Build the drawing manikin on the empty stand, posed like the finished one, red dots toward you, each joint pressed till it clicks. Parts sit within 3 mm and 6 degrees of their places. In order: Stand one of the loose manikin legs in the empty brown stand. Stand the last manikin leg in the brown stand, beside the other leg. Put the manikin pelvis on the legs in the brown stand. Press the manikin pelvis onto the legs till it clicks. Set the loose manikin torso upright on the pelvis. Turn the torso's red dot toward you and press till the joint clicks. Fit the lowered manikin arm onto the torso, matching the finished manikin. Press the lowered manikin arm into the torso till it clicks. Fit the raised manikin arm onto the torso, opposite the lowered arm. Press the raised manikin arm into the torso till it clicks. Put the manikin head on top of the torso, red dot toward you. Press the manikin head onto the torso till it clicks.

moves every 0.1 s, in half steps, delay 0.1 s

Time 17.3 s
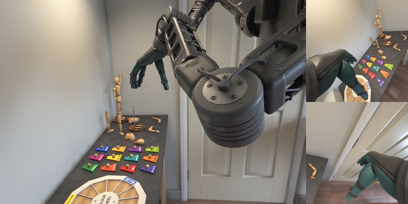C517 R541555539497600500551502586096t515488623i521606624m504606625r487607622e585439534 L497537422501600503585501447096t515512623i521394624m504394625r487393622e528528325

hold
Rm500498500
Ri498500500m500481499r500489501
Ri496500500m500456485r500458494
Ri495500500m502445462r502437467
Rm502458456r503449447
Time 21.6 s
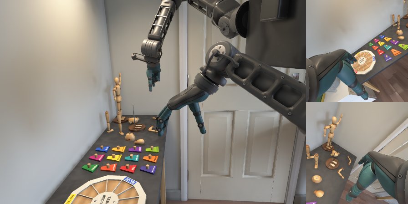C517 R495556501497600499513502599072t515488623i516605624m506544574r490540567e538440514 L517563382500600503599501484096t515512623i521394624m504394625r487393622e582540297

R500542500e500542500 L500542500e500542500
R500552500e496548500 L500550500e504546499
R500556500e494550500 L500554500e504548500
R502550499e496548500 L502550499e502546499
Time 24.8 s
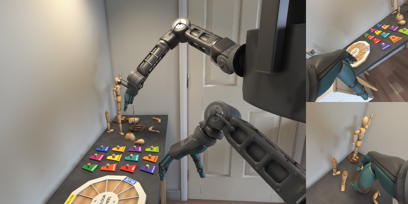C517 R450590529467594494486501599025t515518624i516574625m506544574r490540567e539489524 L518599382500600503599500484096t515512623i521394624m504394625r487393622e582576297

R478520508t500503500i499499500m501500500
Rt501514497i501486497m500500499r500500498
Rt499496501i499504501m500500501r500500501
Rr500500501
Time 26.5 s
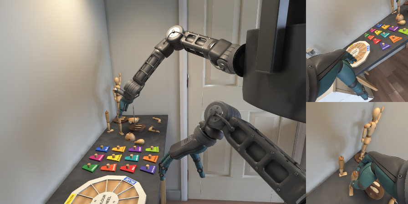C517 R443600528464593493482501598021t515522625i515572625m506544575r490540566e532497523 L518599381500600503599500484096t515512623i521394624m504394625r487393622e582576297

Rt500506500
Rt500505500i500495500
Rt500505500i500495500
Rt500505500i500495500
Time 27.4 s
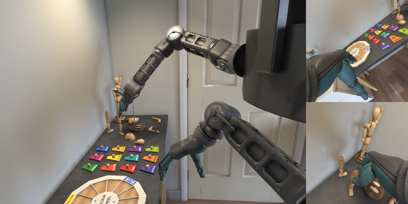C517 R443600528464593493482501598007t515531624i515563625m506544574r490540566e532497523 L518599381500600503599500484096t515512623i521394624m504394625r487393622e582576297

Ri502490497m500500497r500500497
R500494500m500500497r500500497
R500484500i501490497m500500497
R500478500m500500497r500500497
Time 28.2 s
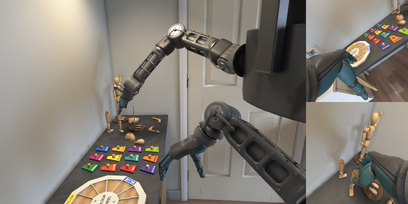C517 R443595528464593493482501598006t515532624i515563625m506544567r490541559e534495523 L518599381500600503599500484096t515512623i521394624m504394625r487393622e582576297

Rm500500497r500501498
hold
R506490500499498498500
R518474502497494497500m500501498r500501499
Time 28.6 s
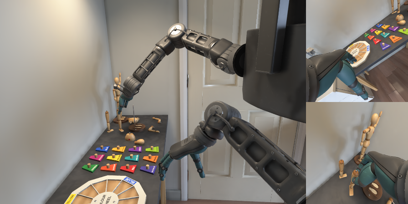C517 R443595528464593493482501598006t515532624i515563625m507544564r490542556e535494524 L518599381500600503599500484096t515512623i521394624m504394625r487393622e582576297

R536466506493486492500e548468520
R556472511488476485500e562462523
R568480515484468485500e571458523
R575484517482466487500
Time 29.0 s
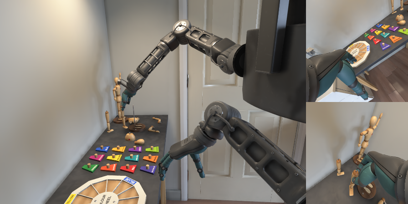C517 R452589530472594484471508595007t515532624i515563625m507545562r490543556e547487528 L518599381500600503599500484096t515512623i521394624m504394625r487393622e582576297

R578486520483464489500
R579484523484462491500
R579486528486462497500
R575486529490462502500
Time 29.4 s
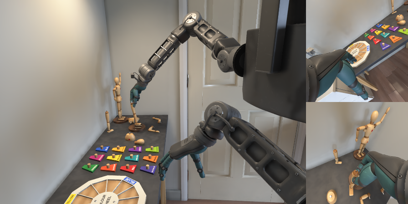C517 R469586534483593467449520583007t515532624i515563625m507545562r490543556e561478529 L518599381500600503599500484096t515512623i521394624m504394625r487393622e582576297

R571490529493464503500
R559494531494468507500
R551498532497470510500
R525504533500468513500
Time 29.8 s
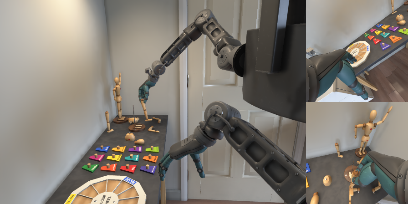C517 R483584541487591459430521569007t515532624i515563625m507545562r490543556e579482536 L518599382500600503599500484096t515512623i521394624m504394625r487393622e582576297

R488512537504466518500
R447522531510470522500
R419526518517474523500
R419530507518482519500
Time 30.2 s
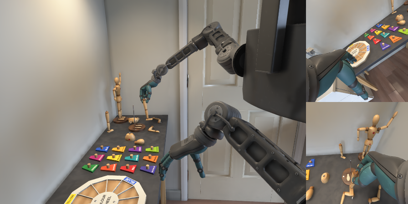C517 R479587548484591461416508553007t515532624i515563625m507545562r490543556e582499543 L518599382500600503599500484096t515512623i521394624m504394625r487393622e582576297

R441534501513490512500
R468530501
R487516500503500503500
hold
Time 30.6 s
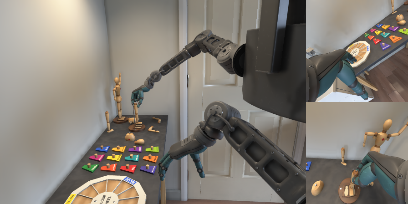C517 R468593549480592467412498548007t515532624i515563625m507545562r490543556e574504544 L518599381500600503599500484096t515512623i521394624m504394625r487393622e582576297

hold
hold
R505506507501502504500
R508510514500504506500
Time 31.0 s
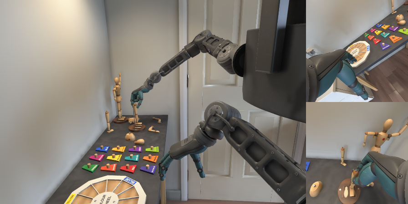C517 R467593549479592468412497548007t515532624i515563625m507545562r490543556e574503544 L518599381500600503599500484096t515512623i521394624m504394625r487393622e582576297

R507508512
hold
hold
R498502501
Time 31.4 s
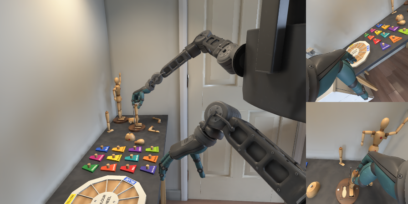C517 R468594551476592468413494549007t515532624i515563625m507545562r490543556e575504544 L518599381500600503599500484096t515512623i521394624m504394625r487393622e582576297

R498506501
R498510501501500497500
R499512498
hold
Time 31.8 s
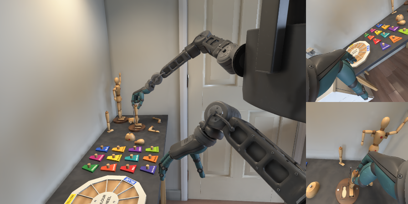C517 R468595551477592469413495549006t515532624i515563625m507545562r490543556e574504544 L518599382500600503599500484096t515512623i521394624m504394625r487393622e582576297

hold
hold
R502504499
R500500500500500500500
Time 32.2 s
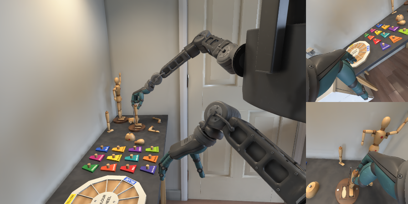C517 R468595551477592469413495549007t515532624i515562625m507545562r490543556e574504544 L517599382500600503599500484096t515512623i521394624m504394625r487393622e582576297

R502498499
R502496499502500499500
R502496499
hold
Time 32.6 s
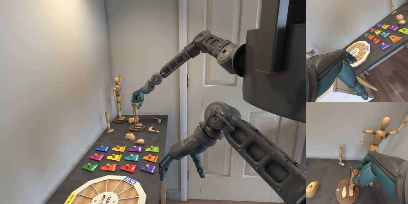C517 R468595551477592469413495549007t515532624i515563625m507545562r490543556e574503543 L518599381500600503599500484096t515512623i521394624m504394625r487393622e582576297

hold
hold
R500500500
R500502500498498501500
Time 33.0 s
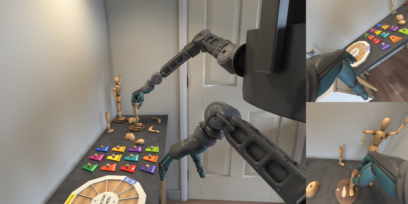C517 R468595551477592469413495549007t515532624i515563625m507545562r490543556e574503543 L518599381500600503599500484096t515512623i521394624m504394625r487393622e582576297

R500508500
R500510500
R500508500
Rt500510497i502489497
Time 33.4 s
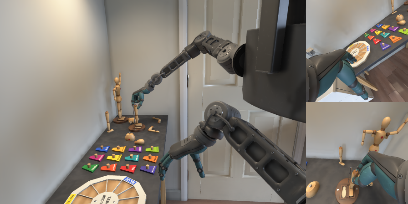C517 R468595551477592469413495549007t515532624i516562625m507545562r490543556e575505544 L518599382500600503599500484096t515512623i521394624m504394625r487393622e582576297

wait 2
R502504499
R502500499
R502496499503500501500
R502494499
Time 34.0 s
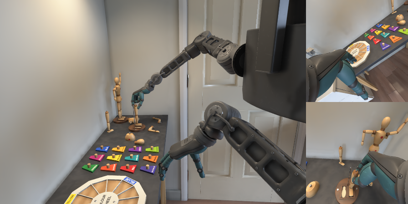C517 R468595551477592469413494549007t515532624i516563625m507545562r490543556e575504544 L518599381500600503599500484096t515512623i521394624m504394625r487393622e582576297

R502496499503500501500
hold
hold
hold
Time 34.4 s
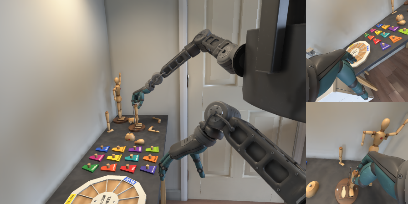C517 R468595551476592470413493549007t514532624i516563625m507545562r490543556e574503544 L518599381500600503599500484096t515512623i521394624m504394625r487393622e582576297

R498500501497504499500
R498504501497506497500
R498508501
R500512500
hold
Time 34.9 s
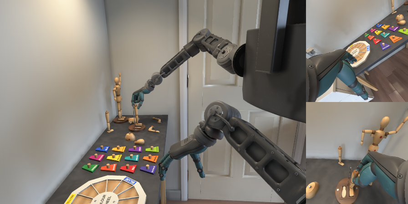C517 R468595551476592469414495551006t514532624i516563625m507545562r490543556e573502543 L517599382500600503599500484096t515512623i521394624m504394625r487393622e582576297

hold
hold
R502504499
R502500499500500500500
R504498500501502502500
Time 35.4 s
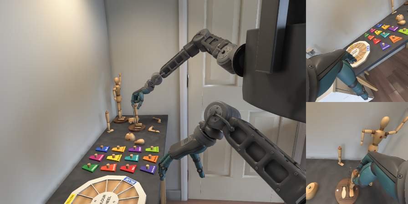C517 R468595551476592469414495551006t515532624i516563625m507545562r490543556e573502543 L518599382500600503599500484096t515512623i521394624m504394625r487393622e582576297

R504496499501502504500
R502496499
hold
hold
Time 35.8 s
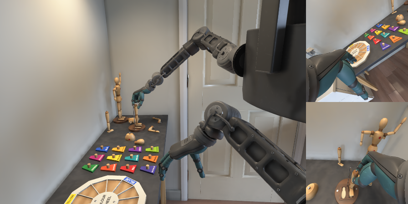C517 R468594551474592470415493552006t514532624i516563625m507545562r490543556e572499542 L518599381500600503599500484096t515512623i521394624m504394625r487393622e582576297

hold
R501502497498502501500
R501506497497504499500t502510498
R501510497
R500510500
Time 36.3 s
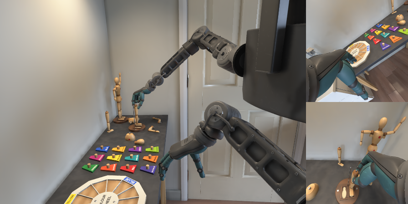C517 R468595551474592469415494553007t515532624i516562625m507545562r490543556e569497541 L518599381500600503599500484096t515512623i521394624m504394625r487393622e582576297

R502510499
hold
hold
L500500500
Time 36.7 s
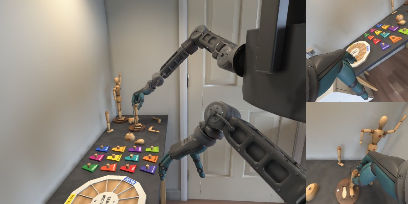C517 R468596551474592469415494553007t515531624i516562625m507545562r490543556e569497541 L518599382500600503599500484096t515512623i521394624m504394625r487393622e582576297

hold
R502502499
R502496499
R500492500499500496500e528526513
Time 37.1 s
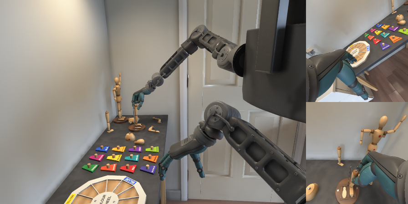C517 R468596551474592470415494553007t515531624i516562625m507545562r490543556e569497541 L518599382500600503599500484096t515512623i521394624m504394625r487393622e582576297

R496490500498500494500e539546519
Re529538515
hold
hold
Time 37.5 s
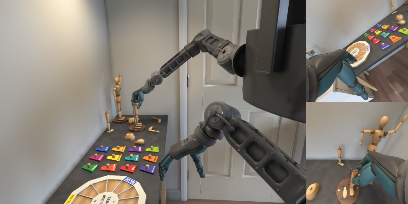C517 R468595550477592468415497553007t515531624i516562625m507545562r490543556e574503544 L518599382500600503599500484096t515512623i521394624m504394625r487393622e582576297

hold
R499500503500498500500
R500502504
R501506502499498498500
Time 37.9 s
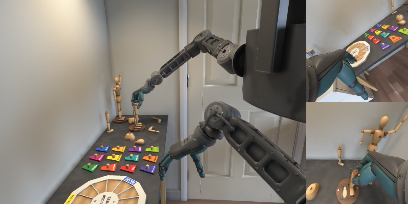C517 R468595551477592468415497553007t515531624i516562625m507545562r490543556e575504544 L518599382500600503599500484096t515512623i521394624m504394625r487393622e582576297

R500508500
R499510498
R500510500
R501508502
